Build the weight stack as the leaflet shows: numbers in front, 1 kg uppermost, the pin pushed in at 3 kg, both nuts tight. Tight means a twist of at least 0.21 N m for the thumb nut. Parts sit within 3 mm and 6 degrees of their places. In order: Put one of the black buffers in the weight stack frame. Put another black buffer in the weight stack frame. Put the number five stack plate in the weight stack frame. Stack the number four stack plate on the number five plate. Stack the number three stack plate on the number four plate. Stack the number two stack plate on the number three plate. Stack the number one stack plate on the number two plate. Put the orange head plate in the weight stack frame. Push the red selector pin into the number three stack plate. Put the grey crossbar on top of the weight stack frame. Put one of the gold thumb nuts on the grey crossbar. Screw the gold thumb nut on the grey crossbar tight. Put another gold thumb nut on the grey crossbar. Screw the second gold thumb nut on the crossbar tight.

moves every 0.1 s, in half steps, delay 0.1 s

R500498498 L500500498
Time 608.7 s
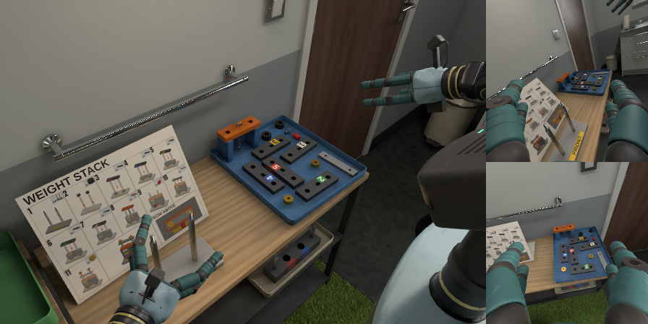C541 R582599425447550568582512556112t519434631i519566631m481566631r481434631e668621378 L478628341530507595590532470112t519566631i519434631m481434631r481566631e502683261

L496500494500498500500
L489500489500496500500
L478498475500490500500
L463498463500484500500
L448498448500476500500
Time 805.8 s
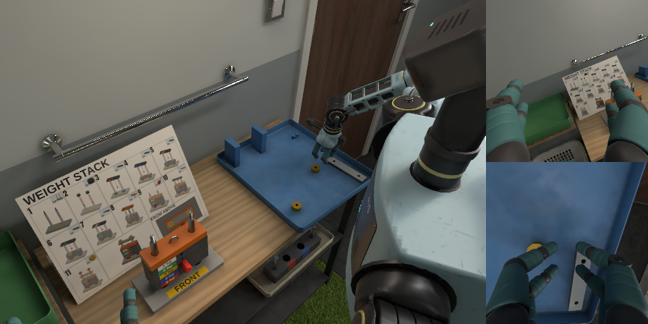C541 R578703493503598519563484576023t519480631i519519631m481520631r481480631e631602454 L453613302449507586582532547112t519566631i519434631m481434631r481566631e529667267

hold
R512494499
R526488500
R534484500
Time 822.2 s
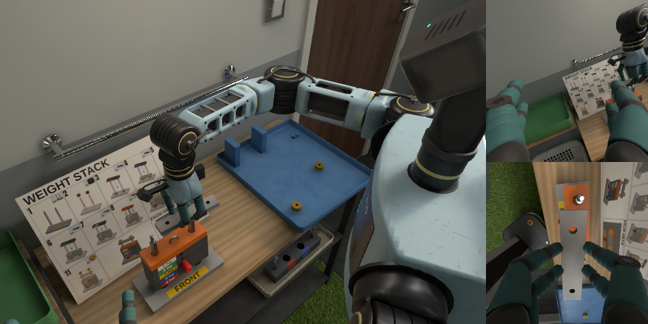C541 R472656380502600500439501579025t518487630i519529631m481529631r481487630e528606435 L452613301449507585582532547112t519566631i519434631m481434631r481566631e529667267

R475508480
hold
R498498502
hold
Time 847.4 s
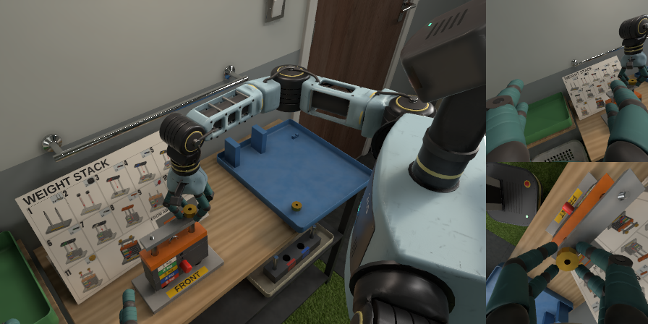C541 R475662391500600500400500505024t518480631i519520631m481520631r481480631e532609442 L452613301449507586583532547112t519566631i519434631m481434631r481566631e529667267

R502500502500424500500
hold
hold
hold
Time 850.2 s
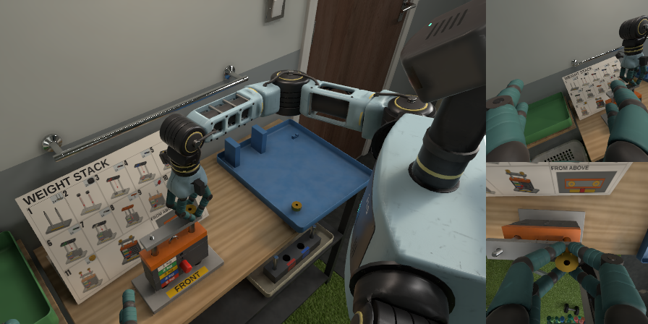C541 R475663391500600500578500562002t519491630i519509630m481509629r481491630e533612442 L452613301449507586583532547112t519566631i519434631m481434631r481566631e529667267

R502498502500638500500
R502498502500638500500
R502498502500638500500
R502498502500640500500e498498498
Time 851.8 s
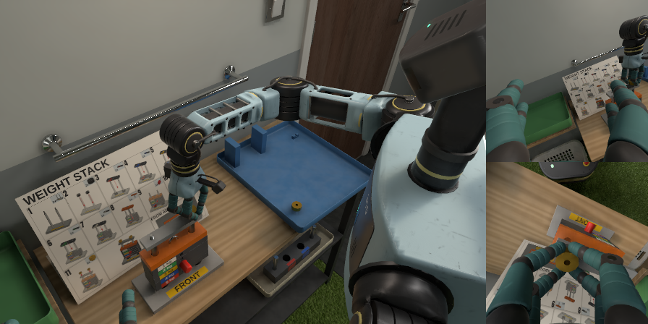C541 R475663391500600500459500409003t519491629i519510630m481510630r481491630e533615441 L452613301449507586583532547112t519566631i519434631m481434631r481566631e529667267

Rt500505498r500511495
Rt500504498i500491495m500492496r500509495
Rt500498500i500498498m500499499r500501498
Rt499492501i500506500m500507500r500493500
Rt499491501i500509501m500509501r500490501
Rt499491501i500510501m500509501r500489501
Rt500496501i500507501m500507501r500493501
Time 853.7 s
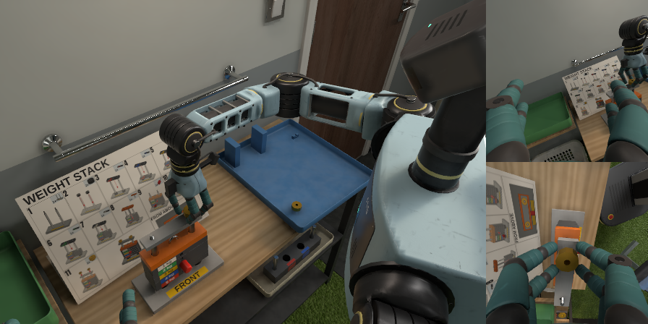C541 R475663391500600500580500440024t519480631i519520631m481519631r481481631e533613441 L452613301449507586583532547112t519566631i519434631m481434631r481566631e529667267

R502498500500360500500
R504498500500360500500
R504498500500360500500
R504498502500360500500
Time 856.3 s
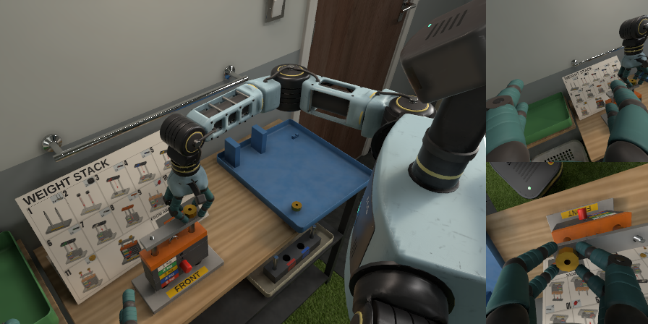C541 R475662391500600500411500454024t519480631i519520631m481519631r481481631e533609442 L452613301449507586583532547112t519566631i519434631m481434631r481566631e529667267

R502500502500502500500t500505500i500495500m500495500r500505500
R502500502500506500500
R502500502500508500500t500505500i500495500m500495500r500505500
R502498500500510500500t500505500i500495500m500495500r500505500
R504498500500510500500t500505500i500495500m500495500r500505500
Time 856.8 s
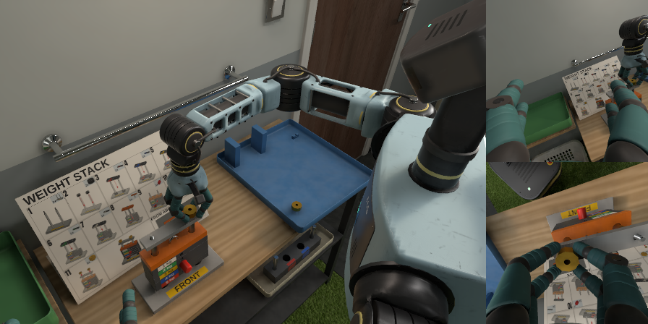C541 R475663391500600500410500456015t519485631i519515631m481515631r481485631e532609442 L452613301449507586583532547112t519566631i519434631m481434631r481566631e529667267

R504498500500516500500t500501500i500500499m500495500r500505500
R502500502500542500500t500502499i500497499m500499499r500502499
R502500502500572500500t500506497i500490496m500491496r500509496
R502500500500604500500t500510496i500484494m500486494r500513494
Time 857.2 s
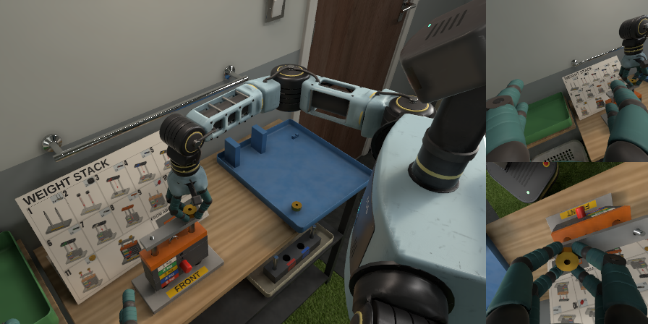C541 R475663391500600500406500466011t519487631i519514631m481513632r481488632e532609442 L452613301449507586583532547112t519566631i519434631m481434631r481566631e529667267

R502498500500624500500t500510496m500485494r500514494
R502498500500634502500t500511496i500484493m500485493r500514493
R502498500500638502500t500511495i500483492m500484492r500516492
R502498500500638502500t499512495i500482491r500516492
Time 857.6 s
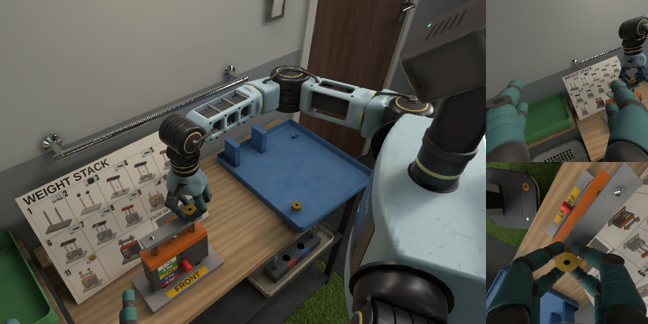C541 R475663391501600500405501532006t519489630i519511631m481510630r481490630e532609442 L452613301449507586583532547112t519566631i519434631m481434631r481566631e529667267

R502498500500638500500t499511495m500484492
R502496500500638500500
R502496500500638500500
R502498500500638502500
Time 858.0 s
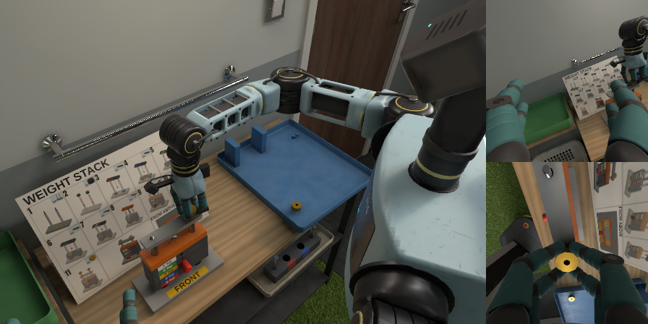C541 R475663391501600500458500591004t519490630i519510630m481509630r481491630e532610442 L452613301449507586583532547112t519566631i519434631m481434631r481566631e529667267

R502498500500638502500
R502496502500640500500
R502496502500640500500
R500498502500640500500
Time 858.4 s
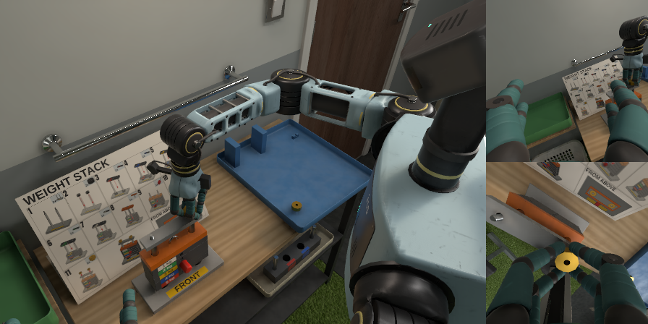C541 R475663391500600500538500593004t519490630i519510630m481509630r481491630e533611442 L452613301449507586582532547112t519566631i519434631m481434631r481566631e529667267

R502498502500638500500
R502498502500638500500
R502496502500638500500
R502496502500638500500
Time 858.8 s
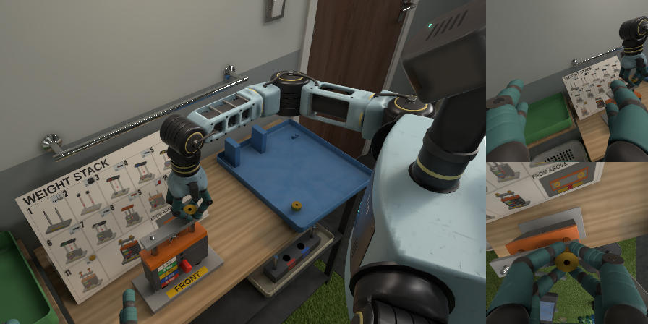C541 R475663391500600500593500536004t519490630i519510630m481509630r481491630e533613442 L452613301449507586582532547112t519566631i519434631m481434631r481566631e529667267

R502496502500638500500
R502498502500638500500
R502498502500640500500
R502498502500640500500
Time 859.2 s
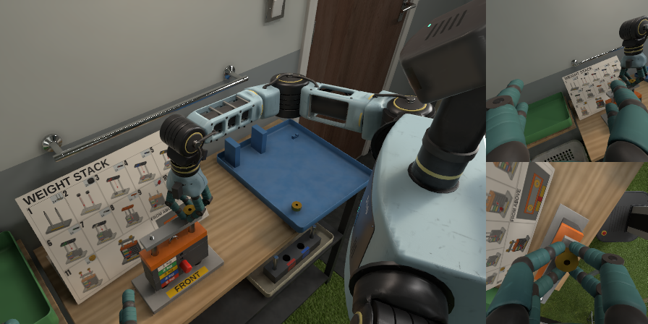C541 R475663391500600500590500456004t519490630i519510630m481509630r481491630e533614441 L452613301449507586583532547112t519566631i519434631m481434631r481566631e529667267

R502496502500640500500e498498498
R502496502500638500500
R502496502500636500500
R504498502500626500500
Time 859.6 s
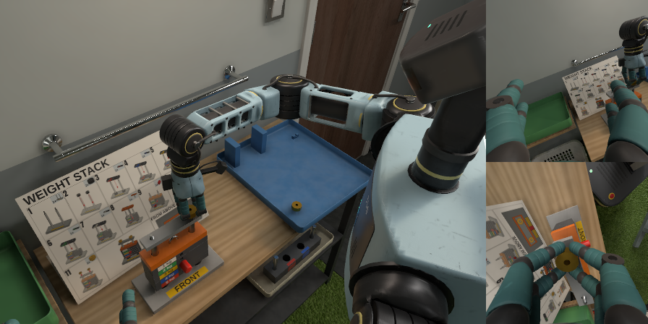C541 R475663391500600500529500404004t519490630i519510630m481509630r481492630e533614441 L452613301449507586583532547112t519566631i519434631m481434631r481566631e529667267

R504498502500610500500
R504496502500574500500
hold
hold
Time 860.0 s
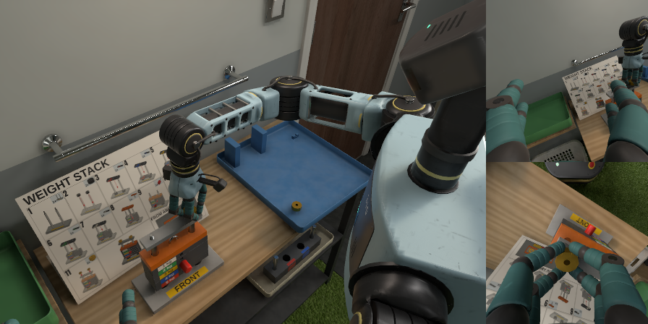C541 R475663391500600500464501407004t519490630i519510630m481509630r481492630e533615441 L452613301449507586583532547112t519566631i519434631m481434631r481566631e529667267

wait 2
Rt499508497i501487494m501488494r501511495
Rt500503499i500495498m500496498r500504498
Rt500499500i500501500m500501500r500499500
Rt500497500i500503500m500503500r500497500
Rt500495500i500504500m500504500r500495500
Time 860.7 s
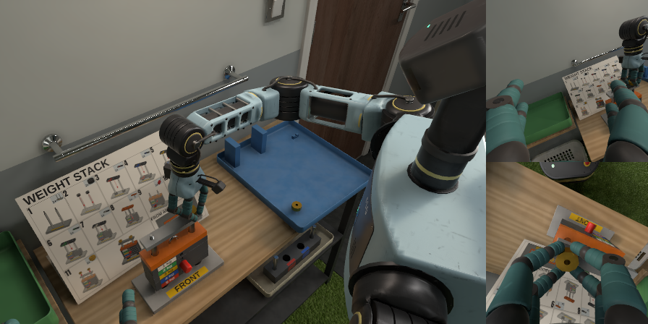C541 R475663391500600500459501409008t519489631i519513631m481511630r481490630e533615441 L452613301449507586583532547112t519566631i519434631m481434631r481566631e529667267

Rt499492500i500507500m500508500r500491500
Ri500507500m500509501r500490501
R502500502
R502500502500496500500i500501500m500502500r500497500
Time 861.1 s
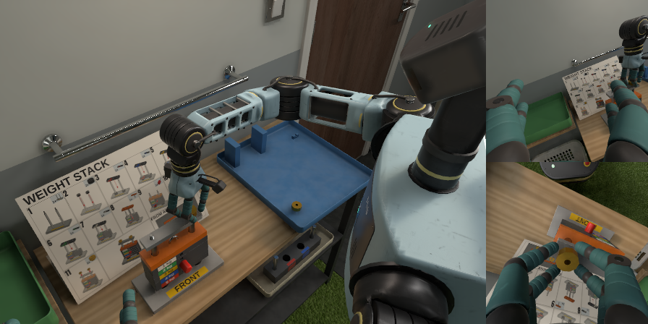C541 R475663391500600500460501409022t519481631i519519631m481519631r481481631e533615441 L452613301449507586583532547112t519566631i519434631m481434631r481566631e529667267

R502500502500466500500r500500501
R502500500500432500500m500499500r500501500
R502498500500396500500
R502498500500376500500
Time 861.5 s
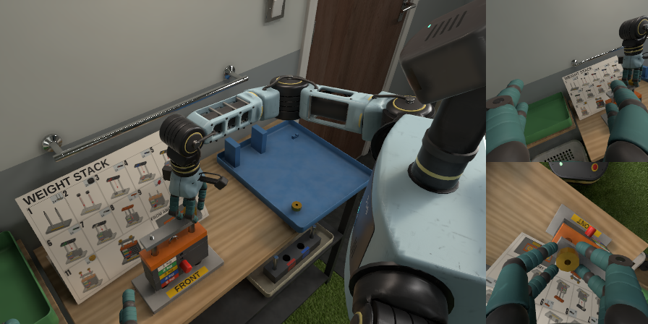C541 R475663391500600501482501402023t518480631i519520631m481520631r481480631e533615441 L452613301449507586583532547112t519566631i519434631m481434631r481566631e529667267

R502498502498364500500
R502500502498360500500
R502500502500360500500
R502500500500360500500
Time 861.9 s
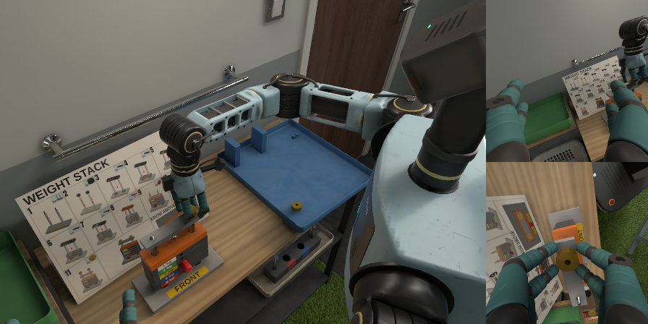C541 R475663391500600500558500418023t518480631i519519631m481520631r481480631e533614441 L452613301449507586583532547112t519566631i519434631m481434631r481566631e529667267

R504498500500360500500
R504498500500358500500
R502498502500358502500
R502498502500360502500
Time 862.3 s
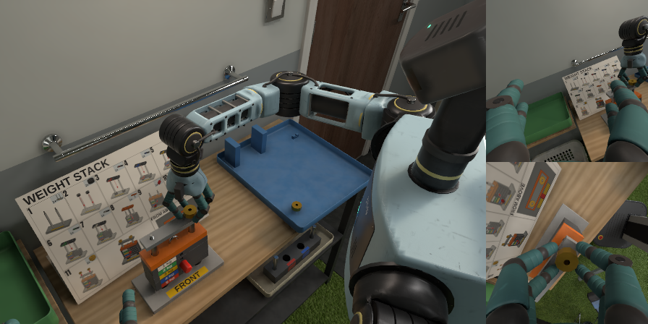C541 R475663391501600500599499488023t518480631i519519631m481520631r481480631e532612441 L452613301449507586583532547112t519566631i519434631m481434631r481566631e529667267

R502500502500360500500
R502500500500360500500
R502498500500360500500
R502498500500360500500
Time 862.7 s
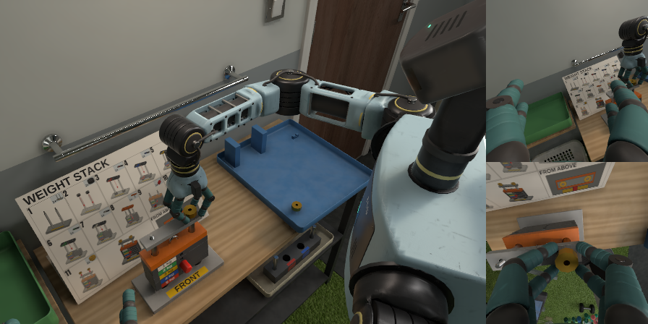C541 R475663391501600500576499565023t518480631i519519631m481520631r481480631e532611441 L452613301449507586583532547112t519566631i519434631m481434631r481566631e529667267

R504498502500360500500
R504500502498358500500
R504498502498358500500
R502498502500360500500
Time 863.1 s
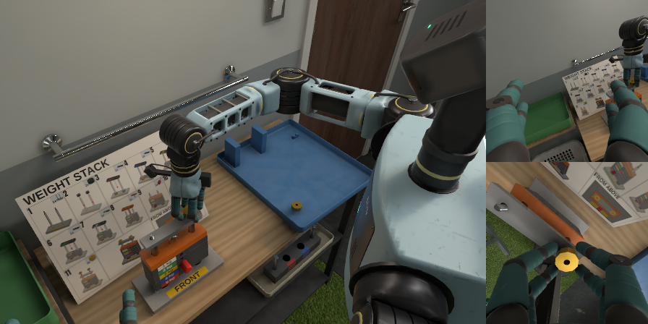C541 R475663391500600500503500600023t518480631i519519631m481520631r481480631e532611442 L452613301449507586583532547112t519566631i519434631m481434631r481566631e529667267

R502498502500360500500
R502500500500360500500
R502500500500360500500
R502498500498360500500
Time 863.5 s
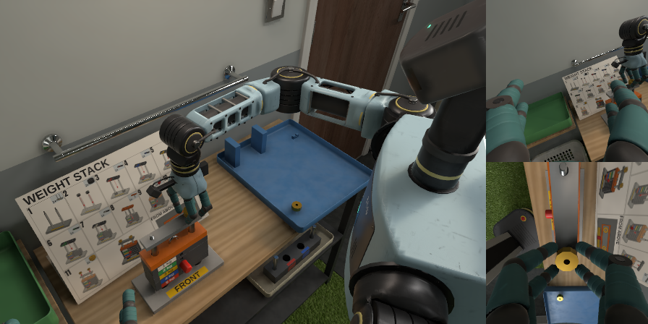C541 R475663391500600500428500570023t518480631i519519631m481520631r481480631e532610442 L452613301449507586583532547112t519566631i519434631m481434631r481566631e529667267

R502498502498360500500
R502498502500360500500
R502500502500370500500
R502500500500388500500
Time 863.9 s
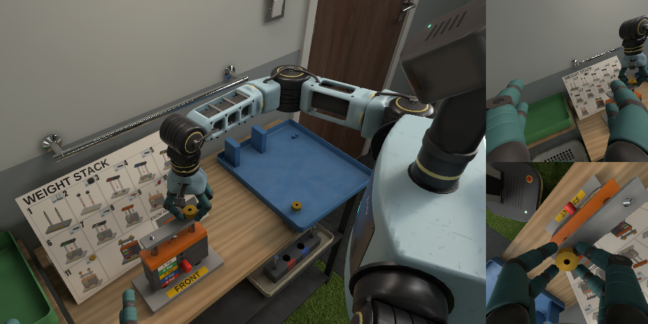C541 R475663391500600500400500495023t518480631i519519631m481520631r481480631e532609442 L452613301449507586583532547112t519566631i519434631m481434631r481566631e529667267

R502500500500426500500
R502498502500462500500
R504498502
hold
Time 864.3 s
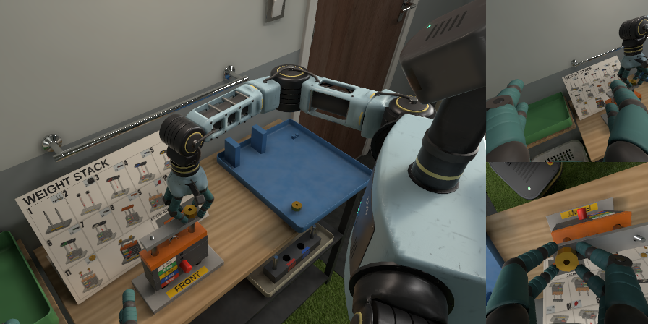C541 R475663391500600500411500454023t518480631i519519631m481520631r481480631e532609442 L452613301449507586583532547112t519566631i519434631m481434631r481566631e529667267

hold
hold
R502500500500504500500t500504500i500495500m500495500r500505500
R502500500500506500500
R502500500500508500500m500495500r500505500
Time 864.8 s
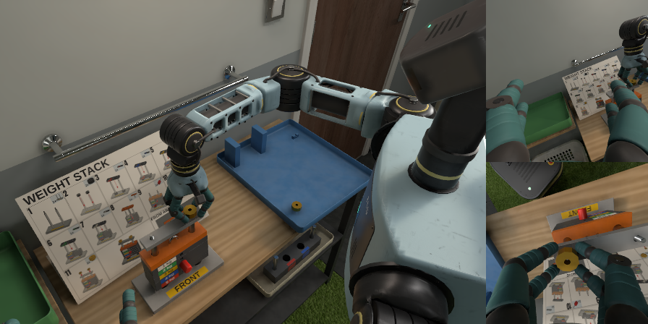C541 R475663391500600500411500455019t518482631i519517631m481518631r481482631e532609442 L452613301449507586583532547112t519566631i519434631m481434631r481566631e529667267

R502498502500510500500t500504500i500495500m500495500r500505500
R502498502500510500500m500495500r500505500
R502498502500516500500t500504501i500495500m500495500r500505500
R502500502500542500500t500499501i500499500m500499500r500501500
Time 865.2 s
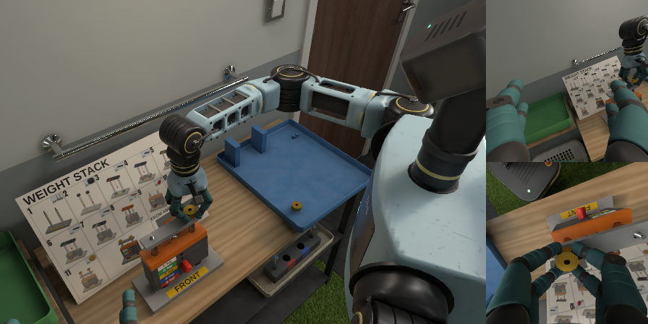C541 R475663391501600500408501460011t518486631i519513631m481513632r481487631e532609442 L452613301449507586583532547112t519566631i519434631m481434631r481566631e529667267

R502500502500572500500t500504498i500493497m500492497r500507497
R502500502500604502500t500509495i500486493m500485492r500514493
R502500502500624502500t500513494i500482491m500481490r500518491
R504498502500634502500t500510496
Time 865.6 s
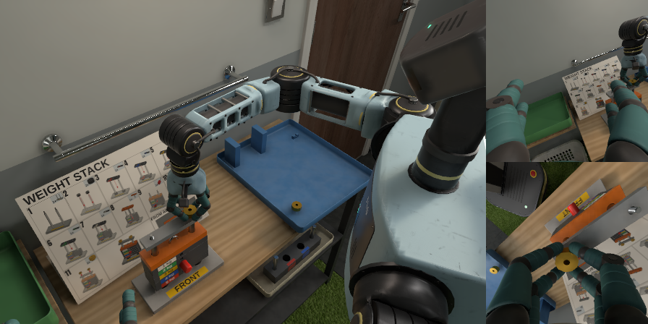C541 R475663391500600500400500502005t519488630i519510630m481509630r481490630e532609442 L452613301449507586583532547112t519566631i519434631m481434631r481566631e529667267

R504496502500638500500
R504496502500638500500
R502496502500638500500
R504496502500638502500
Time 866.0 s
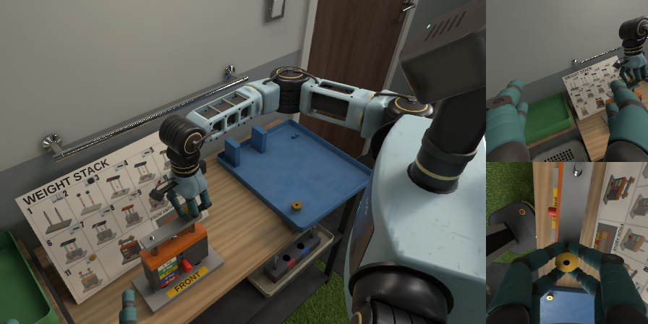C541 R475663391501600500433500574004t519490629i519509630m481509630r481491630e532610442 L452613301449507586583532547112t519566631i519434631m481434631r481566631e529667267

R504496502500638502500
R502496502500638502500
R502496500500638500500
R502496500500640500500
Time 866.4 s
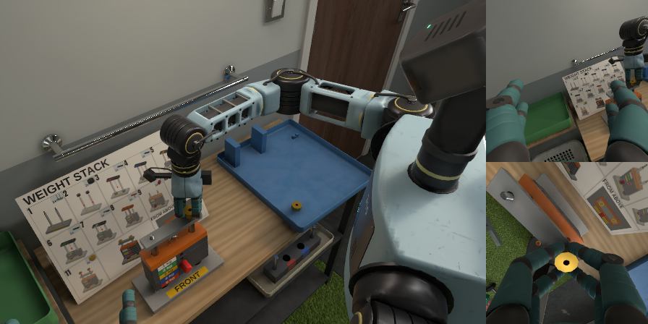C541 R475663391500600500508500600003t519490629i519509630m481508630r481491630e533611442 L452613301449507586583532547112t519566631i519434631m481434631r481566631e529667267

R502496502500640500500
R502496502500640500500
R502496502500638500500
R502496502500638500500
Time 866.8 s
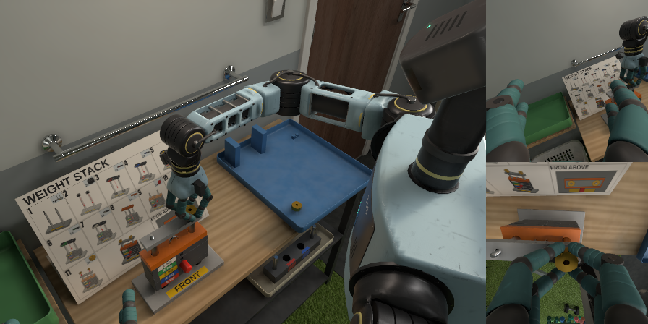C541 R475663391500600500578500562003t519490629i519509630m481508630r481491630e533612442 L452613301449507586583532547112t519566631i519434631m481434631r481566631e529667267

R502496502500638500500
R502496502500638500500
R502496502500638500500
R502496502500638500500e498496498
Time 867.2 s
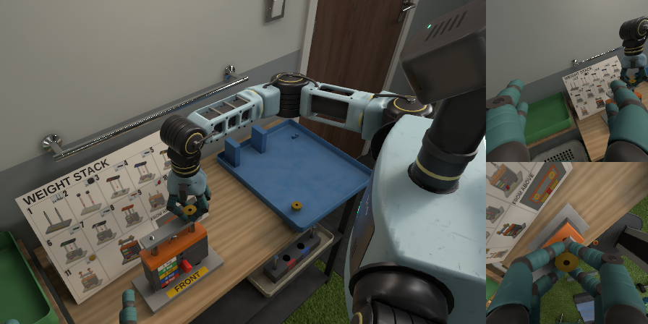C541 R475663391500600500599500486003t519490629i519509630m481508630r481491630e533613442 L452613301449507586583532547112t519566631i519434631m481434631r481566631e529667267

R502496502500640500500
R502496502500640500500
R502496502500638500500
R502496502500638500500
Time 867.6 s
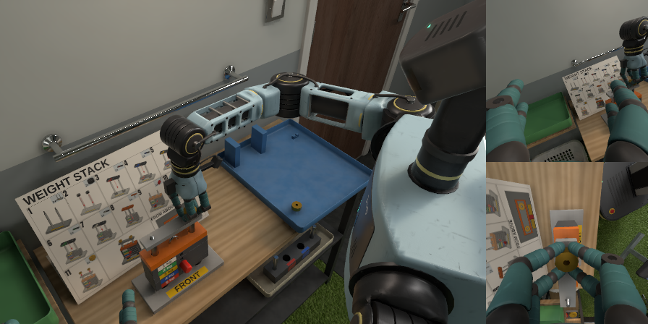C541 R475663391500600500557500418003t519490629i519509630m481508630r481491630e533613442 L452613301449507586583532547112t519566631i519434631m481434631r481566631e529667267

R502496502500636500500
R502496502500628500500
R502496502500612500500
R504496502500574500500
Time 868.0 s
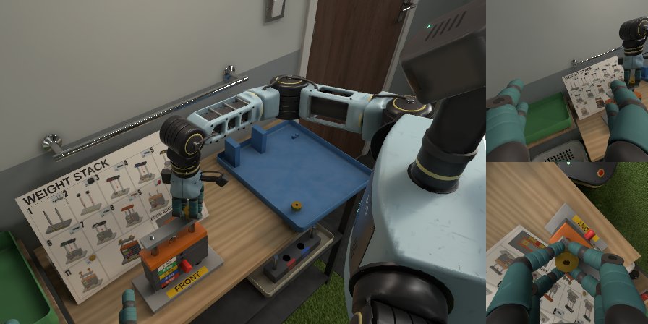C541 R475663391500600500482500402003t519490629i519509630m481508630r481491630e533615441 L452613301449507586583532547112t519566631i519434631m481434631r481566631e529667267

R504496502500538500500
hold
hold
hold
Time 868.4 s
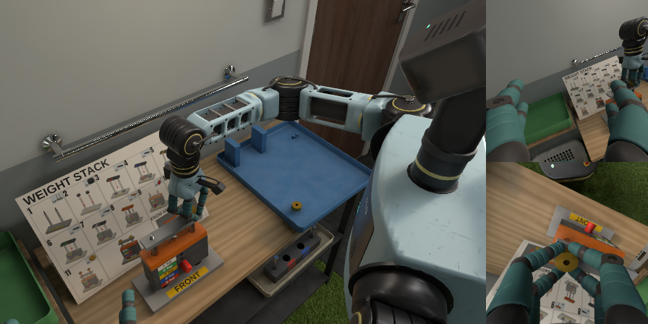C541 R475663391500600501459501409003t519490629i519509630m481509630r481491630e533615441 L452613301449507586583532547112t519566631i519434631m481434631r481566631e529667267

Rm500485493
Rt499504498i500491495m500491495r500510495
Rt499496500i500502499m500502499r500498499
Rt500491501i500509501m500510501r500491501
Rt500491502i500510502m500511502r500490502
Rt500492502i500510502m500510502r500490502
R502500502500494500500t500497501i500505501m500505501r500494501
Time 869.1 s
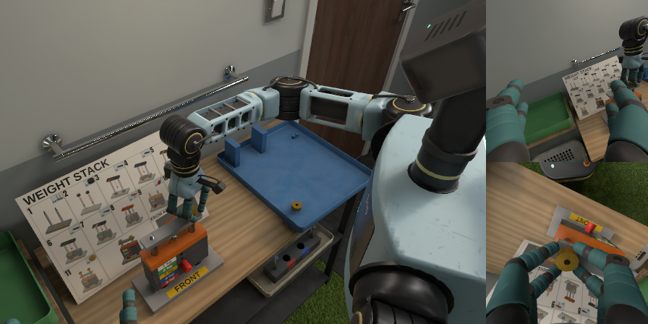C541 R475663391500600501459501409020t519481631i519517631m481517631r481483631e533615441 L452613301449507586582532547112t519566631i519434631m481434631r481566631e529667267

R502500502500466500500t499500500i500501500m500501500r500498500
R502500502500430500500t500501500
R502500502498396500500r500501500
R502498500498374500500
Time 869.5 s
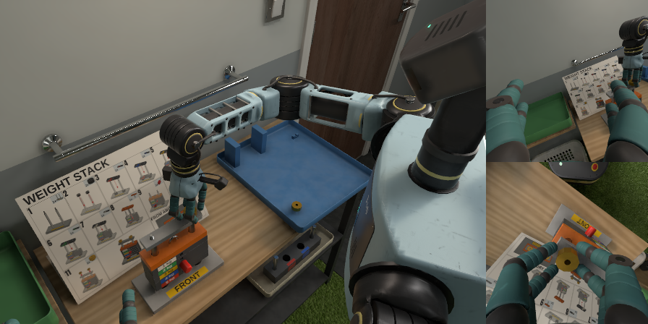C541 R475663391500600501482501402024t518480631i519520631m481520631r481480631e533615441 L452613301449507586583532547112t519566631i519434631m481434631r481566631e529667267

R502498500500364500500
R502498500500360500500
R502500502500360500500
R504500502500360500500
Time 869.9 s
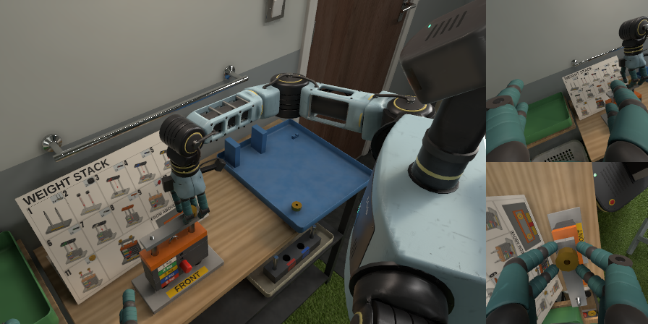C541 R475663391500600500558500418024t519480631i519520631m481520631r481480631e533614441 L452613301449507586583532547112t519566631i519434631m481434631r481566631e529667267

R504498502500360500500
R504498502500360502500
R502498502500360502500
R502500502500360500500
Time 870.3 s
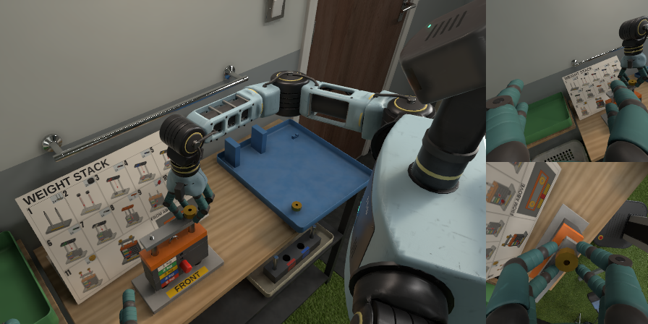C541 R475663391500600500599500487024t519480631i519520631m481520631r481480631e533612442 L452613301449507586583532547112t519566631i519434631m481434631r481566631e529667267

R502500500500358500500
R502498500500358500500
R502498500500358500500
R502498502500360500500
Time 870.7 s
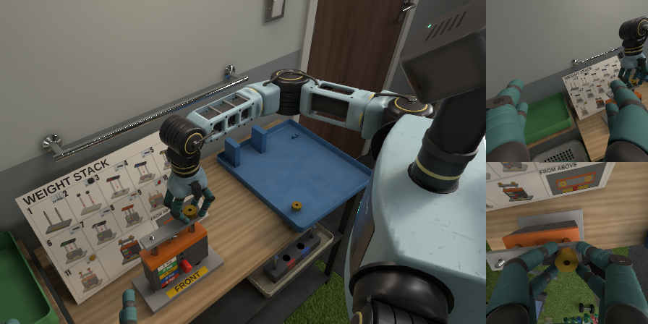C541 R475663391500600500576499565024t519480631i519520631m481520631r481480631e532611442 L452613301449507586583532547112t519566631i519434631m481434631r481566631e529667267

R502498502500360500500
R502498502498360500500
R504500502498360500500
R504500500500360500500
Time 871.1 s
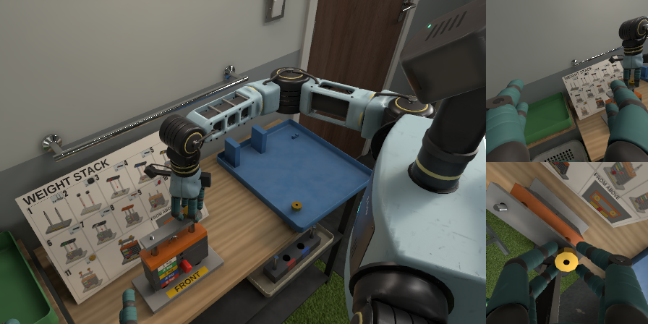C541 R475663391500600500503500600024t519480631i519520631m481520631r481480631e532610442 L452613301449507586583532547112t519566631i519434631m481434631r481566631e529667267

R502500500500360500500
R502498500500360500500
R502498502498360500500
R502498502498358500500
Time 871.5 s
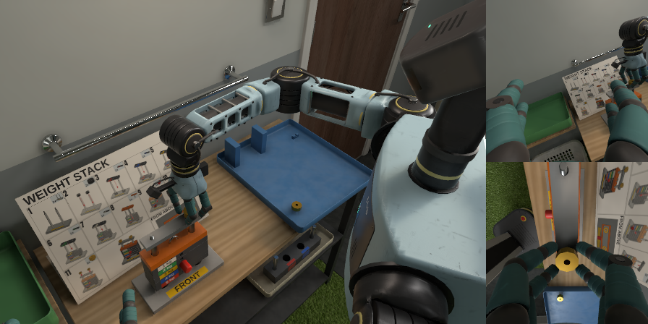C541 R475663391500600500428500570024t519480631i519520631m481520631r481480631e532610442 L452613301449507586583532547112t519566631i519434631m481434631r481566631e529667267

R502498502500358500500
R502500500500360500500
R502500500500372500500
R502500500500388500500
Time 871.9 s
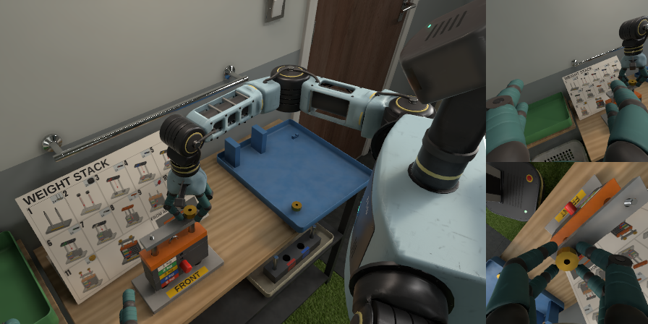C541 R475663391500600500400500494024t519480631i519520631m481520631r481480631e532609442 L452613301449507586583532547112t519566631i519434631m481434631r481566631e529667267

R502498502500426500500
R504498502500462500500
hold
hold
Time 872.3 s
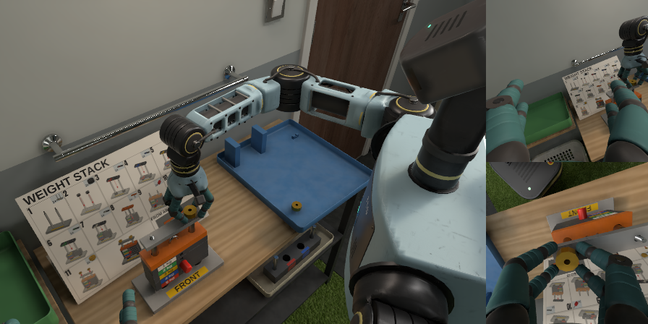C541 R475663391500600500411500454024t519480631i519520631m481520631r481480631e532609442 L452613301449507586583532547112t519566631i519434631m481434631r481566631e529667267

hold
R502500500500504500500t500506500i500495500m500495500r500506500
R502500500500506500500
R502500502500510500500t500506500i500495500m500495500r500506500
R502498502500510500500t500506500i500495500m500495500r500506500
